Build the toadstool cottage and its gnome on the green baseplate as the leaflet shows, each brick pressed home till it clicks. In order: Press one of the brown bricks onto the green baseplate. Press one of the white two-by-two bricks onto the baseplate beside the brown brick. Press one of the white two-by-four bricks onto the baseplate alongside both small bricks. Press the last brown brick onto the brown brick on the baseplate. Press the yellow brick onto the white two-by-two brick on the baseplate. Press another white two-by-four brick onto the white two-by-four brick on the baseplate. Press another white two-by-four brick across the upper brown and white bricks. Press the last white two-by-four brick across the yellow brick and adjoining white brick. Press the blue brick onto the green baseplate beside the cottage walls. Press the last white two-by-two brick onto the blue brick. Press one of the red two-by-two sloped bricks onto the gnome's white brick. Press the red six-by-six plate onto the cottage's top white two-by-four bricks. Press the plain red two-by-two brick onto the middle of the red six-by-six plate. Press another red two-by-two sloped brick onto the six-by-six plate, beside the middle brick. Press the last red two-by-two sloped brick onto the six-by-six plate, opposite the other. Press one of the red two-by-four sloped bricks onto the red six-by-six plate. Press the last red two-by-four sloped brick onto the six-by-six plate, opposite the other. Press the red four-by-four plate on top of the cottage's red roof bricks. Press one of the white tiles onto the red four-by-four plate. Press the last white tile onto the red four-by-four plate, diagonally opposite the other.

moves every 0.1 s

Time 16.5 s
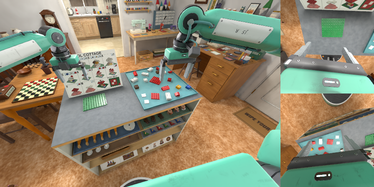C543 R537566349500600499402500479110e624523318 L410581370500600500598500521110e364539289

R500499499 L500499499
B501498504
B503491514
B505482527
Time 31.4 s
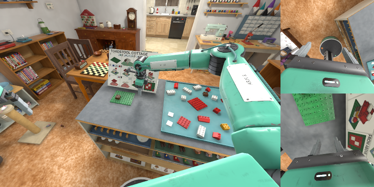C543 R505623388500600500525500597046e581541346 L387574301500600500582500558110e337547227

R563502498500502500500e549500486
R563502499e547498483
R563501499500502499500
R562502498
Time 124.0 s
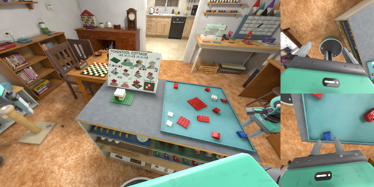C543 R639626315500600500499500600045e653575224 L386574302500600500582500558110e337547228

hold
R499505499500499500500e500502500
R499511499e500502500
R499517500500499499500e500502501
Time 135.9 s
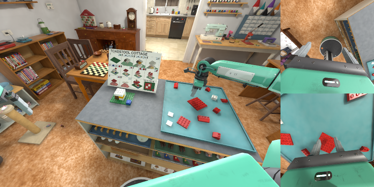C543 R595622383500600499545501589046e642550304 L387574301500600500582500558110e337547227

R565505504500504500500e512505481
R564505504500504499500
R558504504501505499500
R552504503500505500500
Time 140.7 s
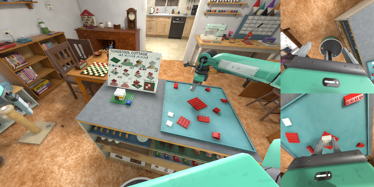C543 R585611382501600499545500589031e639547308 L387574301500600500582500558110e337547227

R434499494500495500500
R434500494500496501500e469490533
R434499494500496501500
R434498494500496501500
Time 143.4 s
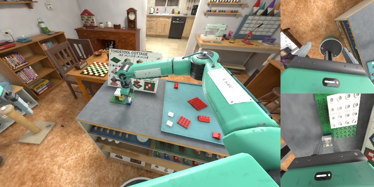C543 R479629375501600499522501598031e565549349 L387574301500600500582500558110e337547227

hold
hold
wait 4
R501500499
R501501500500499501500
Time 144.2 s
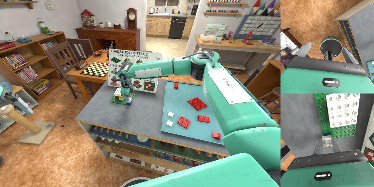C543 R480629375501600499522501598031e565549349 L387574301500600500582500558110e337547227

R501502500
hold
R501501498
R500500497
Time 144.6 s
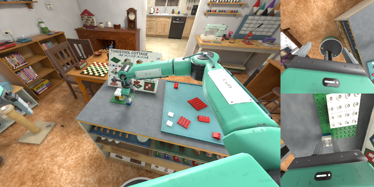C543 R480630375500600499521501598031e566550349 L387574301500600500582500558110e337547227

R500500499
R500500502
R502500502
R504500501
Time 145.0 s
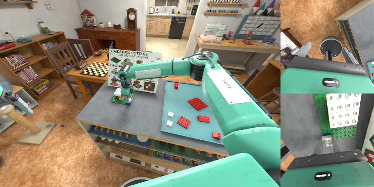C543 R480630376500600499521501598031e565550349 L387574301500600500582500558110e337547227

R504500498
R503500496
R501503497
R499506500
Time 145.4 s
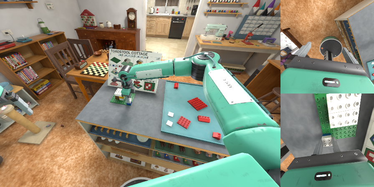C543 R480631375500600499521501598031e566550349 L387574301500600500582500558110e337547227

R499508500500500501500
R500508500
R501508500500500500500
R501509500
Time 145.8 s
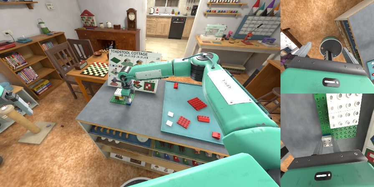C543 R480631376500600499521501598031e565551350 L387574301500600500582500558110e337547228

hold
hold
R501504499
R501500499
R501499499
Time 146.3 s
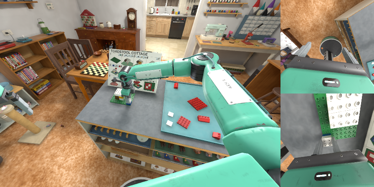C543 R480631375500600499521501598031e566550349 L387574301500600500582500558110e337547227

R501499499500500499511
hold
hold
hold
R502498499
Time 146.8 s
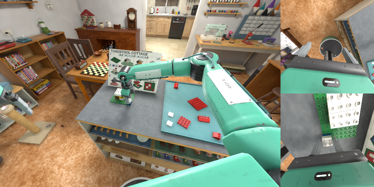C543 R480631375501600499521500598042e565550349 L387574301500600500582500558110e337547227

R502491499
R501483499
R501474499
R503468499
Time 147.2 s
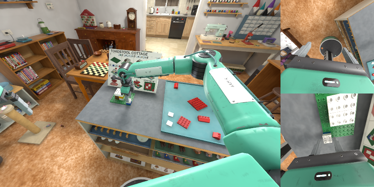C543 R480627375501600499521500598042e566547349 L387574301500600500582500558110e337547227

R512470501
R524477504500502500500
R540485508500504500500
R554491511500505500500e544494491
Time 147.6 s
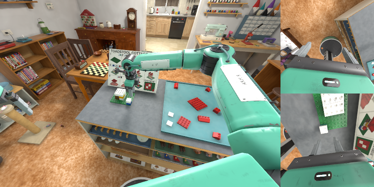C543 R490615377501600500524500597042e576542347 L387574301500600500582500558110e338547227

R563497513500506500500e549497488
R565500514500507500504e549501486
R565504514499508500500e547505484
R564505513500508500500e543506483
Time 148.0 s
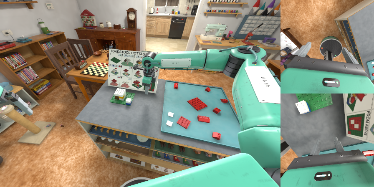C543 R516615383500600499534501594046e597542341 L387574301500600500582500558110e337547227

R564505513500508500500e541505481
R564505514500508500500
R564505514500508499500
R564505513500508499500
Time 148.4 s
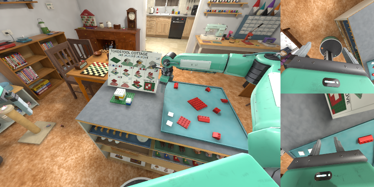C543 R544617389500600499545501589046e615544332 L387574301500600500582500558110e337547227

R563505513500508500500
R564505514501508500500e526506480
R564505514501507500500e522503481
R563505514500507500500
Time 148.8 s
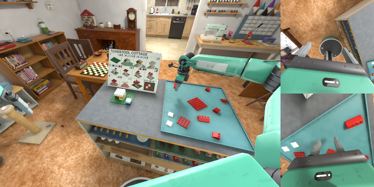C543 R571620395500600499555500584046e627547322 L387574301500600500582500558110e337547227

R564505514500508500500
R563505513500508499500
R563504513501508499500
R563504513501508500500
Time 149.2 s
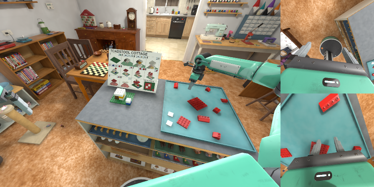C543 R598622401500600499564500576046e633550316 L387574301500600500582500558110e337547227

R564505513500508500500e503502496
R562505513500508500500
R557504513501508499500
R550504510501507499500
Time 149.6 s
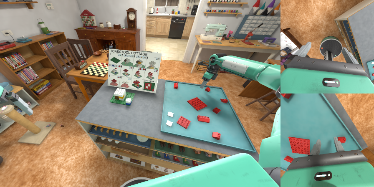C543 R625625406500600499573501568046e634552315 L387574301500600500582500558110e337547227

R541503508500506499500
R531502506500506500500
R520501505501504500500
R512500502501503499500
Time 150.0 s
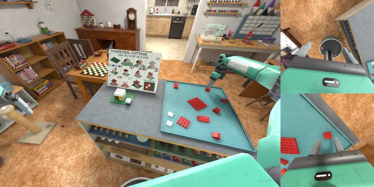C543 R639626409499600499579501562046e632554318 L387574301500600500582500558110e337547227

R505499500
hold
hold
hold
R500498499
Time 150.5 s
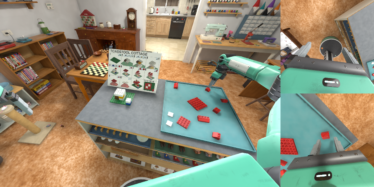C543 R641626410500600500579500561046e631554318 L387574301500600500582500558110e337547227

R499501499
R495505497500499500500
R494512497
R497519498
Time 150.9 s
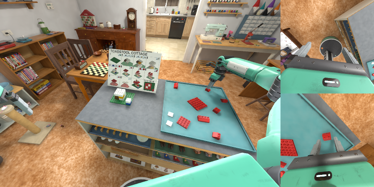C543 R639630409500600500579500561046e632555318 L387574301500600500582500558110e337547227

R499520499
R499514499
R499507499500499500500
hold
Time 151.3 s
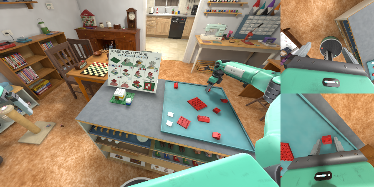C543 R639636409500600499578500562046e631558319 L387574301500600500582500558110e337547227

hold
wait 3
R498498498
hold
hold
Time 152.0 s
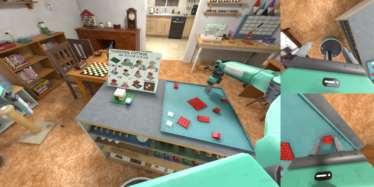C543 R639636409500600499578500562046e631558319 L387574301500600500582500558110e337547227

hold
R500499499500500500460
R500499499500500500460
R499499499500500500460
R499499499500500500469
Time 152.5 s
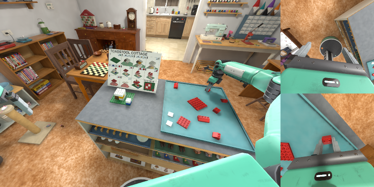C543 R639636409500600499578500562031e631558319 L387574301500600500582500558110e337547227

hold
hold
R500495499
R500488499
R499476498
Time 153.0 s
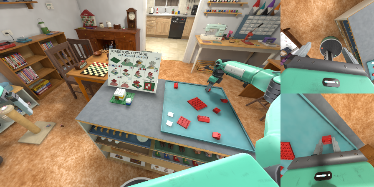C543 R639634409500600499578500562031e631557319 L387574301500600500582500558110e337547227

R497464498
R490459496e503482495
R479462493
R466467491500497500500
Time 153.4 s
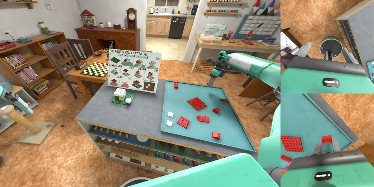C543 R634619408500600500578500562031e633550316 L387574301500600500582500558110e337547227

R454475489499495500500
R445483487499494500500
R439490486500493500500
R437495485500492500500e495494505
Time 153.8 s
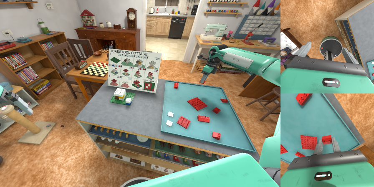C543 R612611403501600500573499569031e635547314 L387574301500600500582500558110e337547227

R436498485499491501500e491494509
R437499485499491501500e487495514
R437500485500492501500e486495514
R437499485500492500500
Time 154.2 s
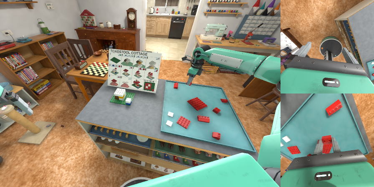C543 R585611398501600499563500577031e631545318 L387574301500600500582500558110e337547227

R437499485500492500500
R437499485500492501500
R439500485500492501500
R438499485499492500500e470494523
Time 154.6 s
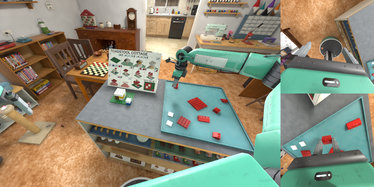C543 R558611392501600500554500584031e622543326 L387574301500600500582500558110e337547227

R438499486499492500500e466494524
R437499486500491501500e464494523
R438500485500491501500
R439499485500492500500
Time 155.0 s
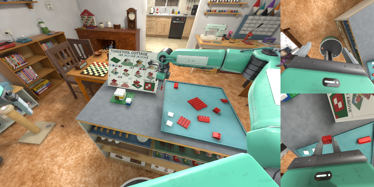C543 R531611386501600499542501591031e607541336 L387574301500600500582500558110e337547227

R439499485500492500500
R438499485500492501500
R438501485500492501500e450498517
R441502486500493501500
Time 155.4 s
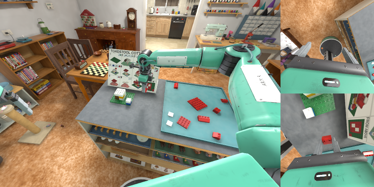C543 R504611381501600499531501595031e587540344 L387574301500600500582500558110e337547227

R444504487500493500500
R453508488500494500500
R463512490501496501500
R475517493
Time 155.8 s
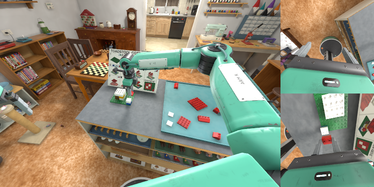C543 R483615376501600499523501597031e570542348 L387574301500600500582500558110e338547227

R488520497
R498519499
R501514499
R501508499
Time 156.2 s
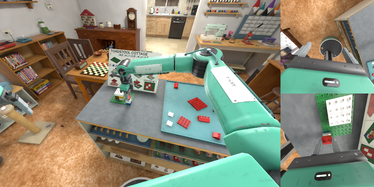C543 R479623375501600499523501597031e566546349 L387574301500600500582500558110e337547227

hold
hold
hold
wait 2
R502499500
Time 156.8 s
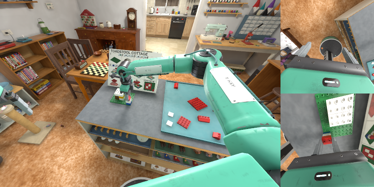C543 R479624375501600499523501597031e566547349 L387574301500600500582500558110e337547227

R503499500
hold
hold
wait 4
R501501499
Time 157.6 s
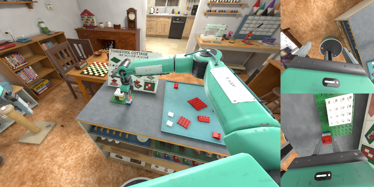C543 R480624376501600499523501597031e566547349 L387574301500600500582500558110e337547227

R501502498500501501500
R501502498
R501502499
R500501498
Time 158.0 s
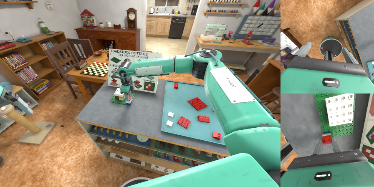C543 R480625375500600499524501597031e566548349 L387574301500600500582500558110e337547227

R500500497
R499499499
R500500502
R502500502
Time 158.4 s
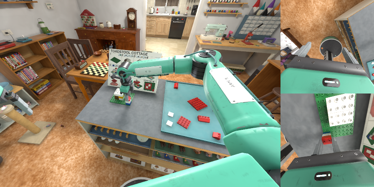C543 R479625375500600499524501597031e566548349 L387574301500600500582500558110e337547227

R505500501
R505500498
R503501496
R500505497
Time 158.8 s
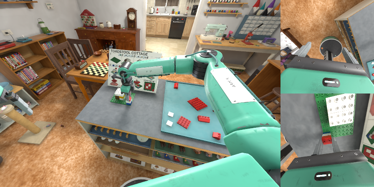C543 R480625375500600499524501597031e567548349 L387574301500600500582500558110e337547227

R499509499500500501500
R499510500500500500500
R500508500499500499500
hold
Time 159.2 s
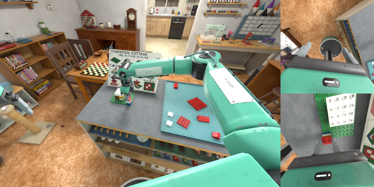C543 R480626376500600499524501597031e566549350 L387574301500600500582500558110e337547228

hold
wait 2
R501504499
R501500499
hold
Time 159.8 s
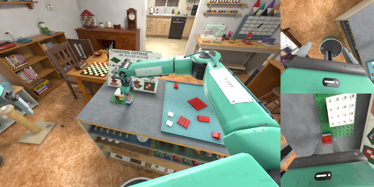C543 R480626375500600499524501597031e566548349 L387574301500600500582500558110e337547227

R501499499500500500512
hold
hold
hold
R501498499
